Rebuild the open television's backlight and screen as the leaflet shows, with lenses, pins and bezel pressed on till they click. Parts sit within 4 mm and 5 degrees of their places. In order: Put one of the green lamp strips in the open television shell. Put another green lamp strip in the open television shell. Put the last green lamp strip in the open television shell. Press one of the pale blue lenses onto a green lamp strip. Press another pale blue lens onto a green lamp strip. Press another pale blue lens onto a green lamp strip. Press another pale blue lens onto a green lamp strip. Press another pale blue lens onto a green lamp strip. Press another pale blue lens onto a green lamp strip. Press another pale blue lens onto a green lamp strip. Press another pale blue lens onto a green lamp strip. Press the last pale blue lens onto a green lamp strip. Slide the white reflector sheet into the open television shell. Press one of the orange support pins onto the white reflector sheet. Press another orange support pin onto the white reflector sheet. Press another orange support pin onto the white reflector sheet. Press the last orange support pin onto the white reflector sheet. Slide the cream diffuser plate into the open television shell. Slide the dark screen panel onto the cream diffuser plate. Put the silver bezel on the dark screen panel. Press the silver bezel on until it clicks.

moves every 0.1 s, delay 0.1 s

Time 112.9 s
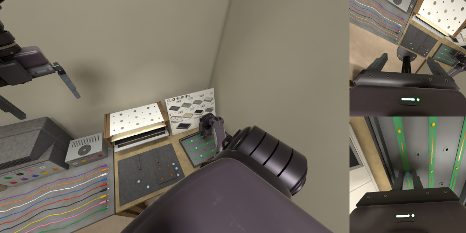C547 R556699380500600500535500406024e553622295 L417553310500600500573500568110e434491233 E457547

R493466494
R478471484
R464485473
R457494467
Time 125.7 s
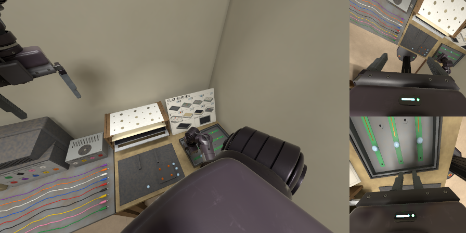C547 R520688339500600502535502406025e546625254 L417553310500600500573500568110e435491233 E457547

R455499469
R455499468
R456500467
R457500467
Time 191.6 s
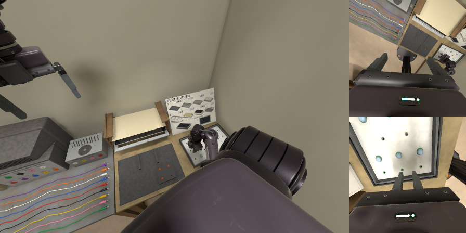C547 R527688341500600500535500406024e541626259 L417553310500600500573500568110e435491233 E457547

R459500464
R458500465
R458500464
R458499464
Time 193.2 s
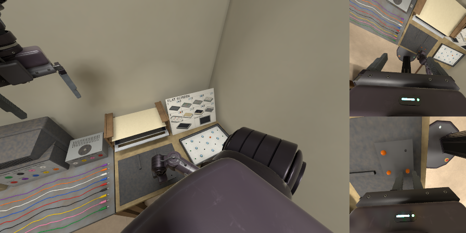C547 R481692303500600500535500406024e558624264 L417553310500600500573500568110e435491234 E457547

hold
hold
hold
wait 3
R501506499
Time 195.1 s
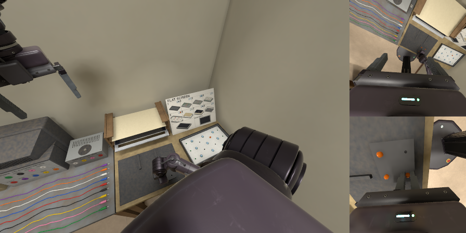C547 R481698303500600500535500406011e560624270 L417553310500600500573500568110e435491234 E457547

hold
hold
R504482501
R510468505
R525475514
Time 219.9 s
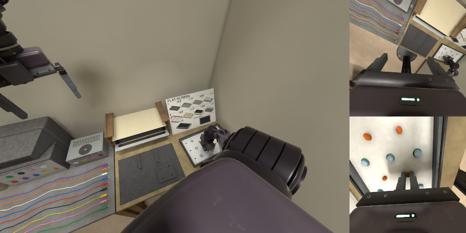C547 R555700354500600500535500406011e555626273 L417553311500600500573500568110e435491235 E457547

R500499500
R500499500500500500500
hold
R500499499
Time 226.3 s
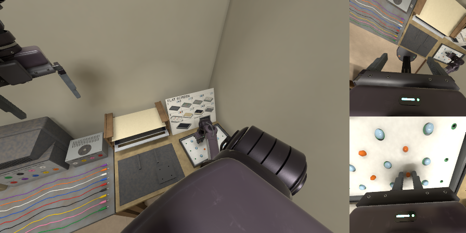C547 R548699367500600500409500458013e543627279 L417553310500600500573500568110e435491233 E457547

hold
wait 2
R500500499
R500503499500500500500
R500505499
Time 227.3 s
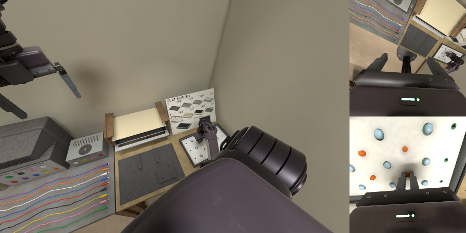C547 R549699369500600501409501458011e543627281 L417553310500600500573500568110e435491235 E457547

R500504499
R500500499499500500510
R501499499
hold
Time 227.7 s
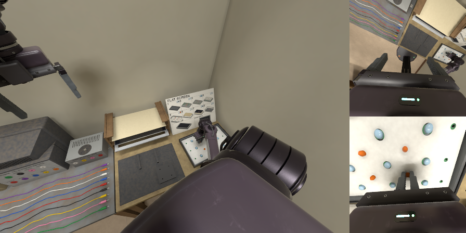C547 R548699367500600500409500458011e543627279 L417553310500600500573500568110e435491234 E457547

hold
hold
hold
R499495498
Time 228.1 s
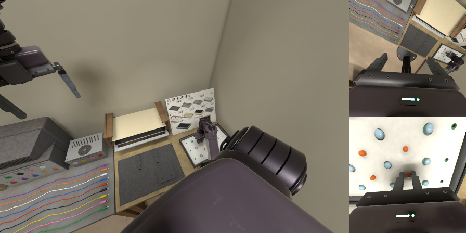C547 R549699367500600500409500458021e543627279 L417553310500600500573500568110e435491233 E457547

R496480497
R492465496502499500500
R486465496507495500500
R481474494511490500500
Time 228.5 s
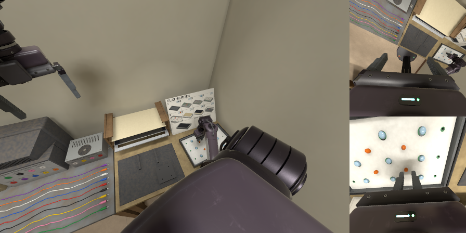C547 R545688366500600505411502455021e540627274 L417553310500600500573500568110e435491233 E457547

R477480493514489499500
R474482492515489499500
R473482492514488499500
R472482492514488499500
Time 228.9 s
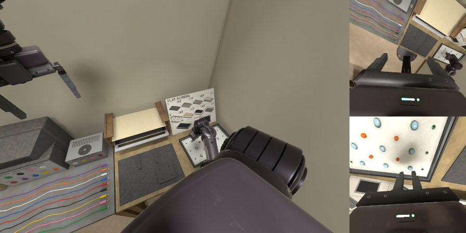C547 R534679364499597526420515442021e545626261 L417553310500600500573500568110e435491233 E457547

R472482492515488500500
R471482492515488500500
R471481492514489499500
R471481491514489499500
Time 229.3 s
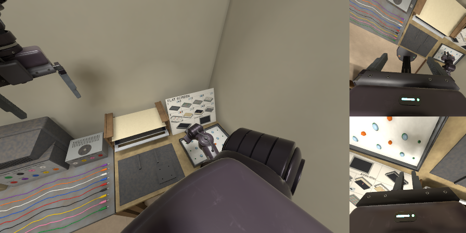C547 R521671361495589546431530434021e564621254 L417553310500600500573500568110e435491234 E457547

R471482491514488500500
R470483491514488500500e539481520
R470482490515488500500e531484526
R471482490515489499500e522488527
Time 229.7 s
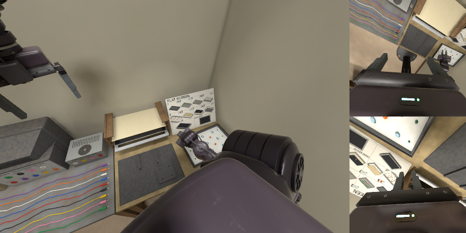C547 R508664357485577562444545430021e582612262 L417553310500600500573500568110e435491234 E457547

R471483489515489499500
R472484489514489499500
R472484489514489499500
R471484489515489499500
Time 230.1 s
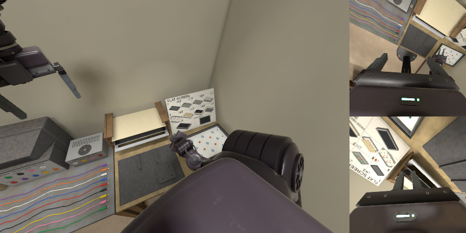C547 R495657353474562574457561434021e585611271 L417553310500600500573500568110e435491233 E457547

R470485488514489497500
R468485487513490495500
R466485485512491491500
R464485483511492488500
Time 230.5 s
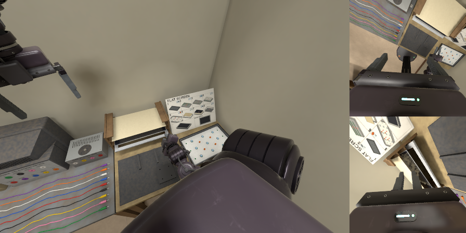C547 R481651348467549580473577442021e577616272 L417553310500600500573500568110e434491234 E457547

R463486482511493487500
R462488482511493486500
R463489482511493486500
R465490482511493487500
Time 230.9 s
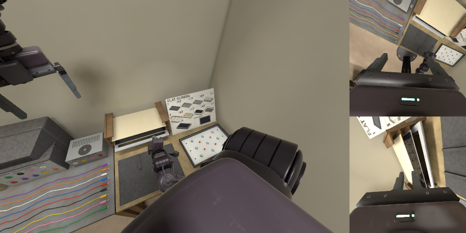C547 R465645341468543584496589454021e561624269 L417553310500600500573500568110e435491234 E457547

R467491482510494488500
R471493484508495489500e468506490
R482496491505496493500e481503491
R494498496
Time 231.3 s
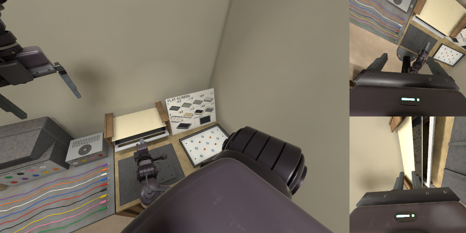C547 R453643335467537587513593465021e549626266 L417553310500600500573500568110e435491234 E457547

hold
hold
hold
hold
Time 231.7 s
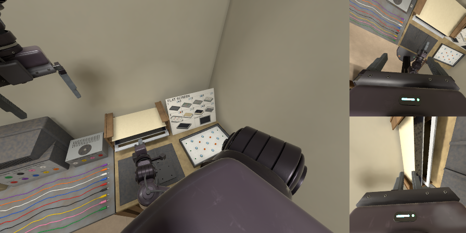C547 R453642335467537587513593465021e548626265 L417553310500600500573500568110e435491234 E457547

R501500500
hold
hold
hold
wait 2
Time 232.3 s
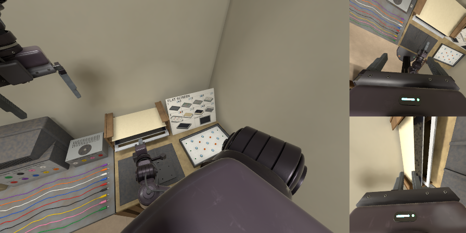C547 R453643335467537587513593465021e549626266 L417553310500600500573500568110e435491234 E457547

hold
R496511511505500502500
R491522524511501504500
R488528531514501505500
R487529533515500506500
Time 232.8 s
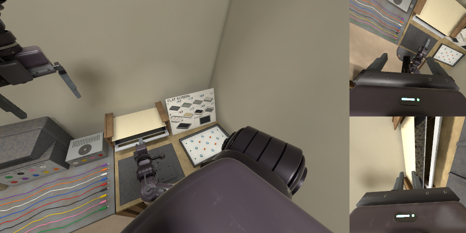C547 R450651344466523591508597478021e546627271 L417553310500600500573500568110e435491234 E457547

R487529533515499506500
R487527532514500505500
R488520529510500504500
R489512527505500502500
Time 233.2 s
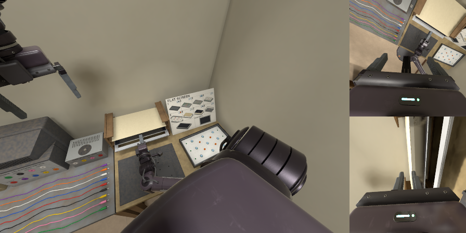C547 R444662358465502594500600498021e532627277 L418553310500600500573500568110e435491233 E457547

R491507526502500500500
R492503524
R495500515
hold
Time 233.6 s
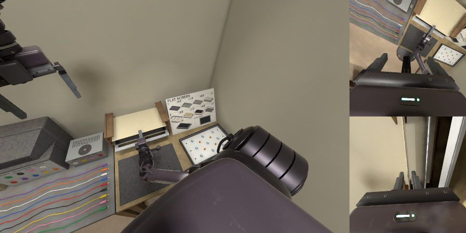C547 R440664369465500594500600500021e525625282 L418553310500600500573500568110e435491233 E457547

R501499499
R501499498500500500479
hold
hold
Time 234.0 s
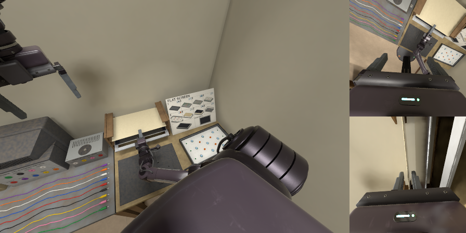C547 R440664369465500594500600500014e525625282 L418553310500600500573500568110e435491233 E457547

hold
hold
hold
hold
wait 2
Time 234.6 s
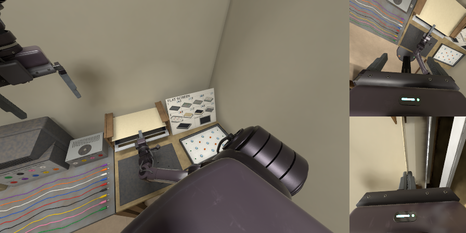C547 R440665369465500594500600500001e525625282 L418553310500600500573500568110e435491233 E457547

R501498499
hold
hold
R507496481
R514494462
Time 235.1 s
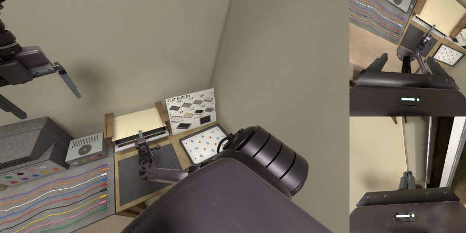C547 R441664368465500594500600500001e527626280 L418553310500600500573500568110e435491233 E457547

R519494451
R520495449
R520497448
R519497448
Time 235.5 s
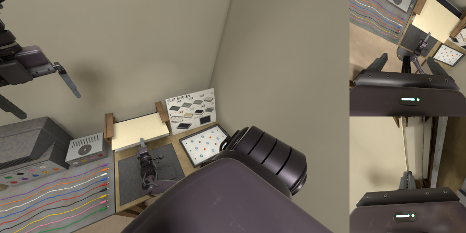C547 R449663347465501594500600499001e539627269 L418553310500600500573500568110e435491233 E457547

R519497448
R520497449e517494463
R524498452e519491460
R530499458e524491475
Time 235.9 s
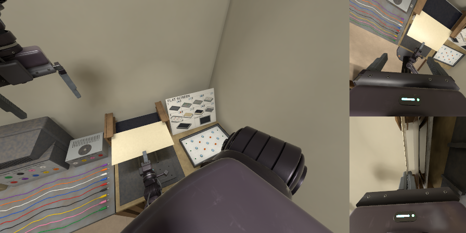C547 R458662324465501594500600499001e548625254 L417553310500600500573500568110e435491233 E457547

R540500479499499500500e535492496
R549502501497499500500
R553504513497499499500
R554504516498499499500
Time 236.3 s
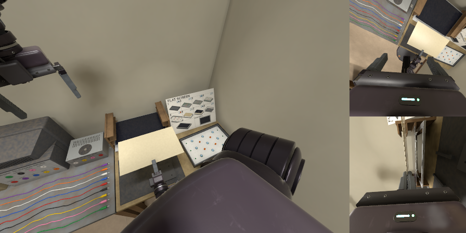C547 R476663318464505593501600496001e566620256 L417553310500600500573500568110e435491234 E457547

R553503515498499500500
R552503514497499500500
R552503513497499499500
R552502514498499499500
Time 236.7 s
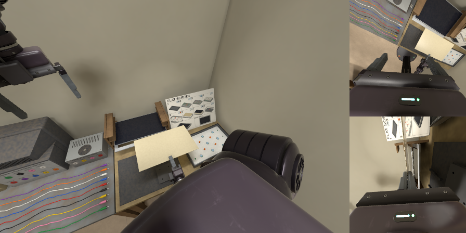C547 R499665325462510592502599490001e585610261 L417553310500600500573500568110e435491234 E457547

R552503514498499499500
R552503514498499499500
R552503514498499499500e524474518
R553503514498499499500
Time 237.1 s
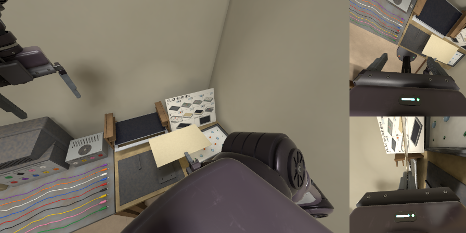C547 R522667332460515591504599485001e598598268 L417553310500600500573500568110e435491234 E457547

R552503513497500499500
R552503513497500499500
R552503513498499499500
R552503514498499499500
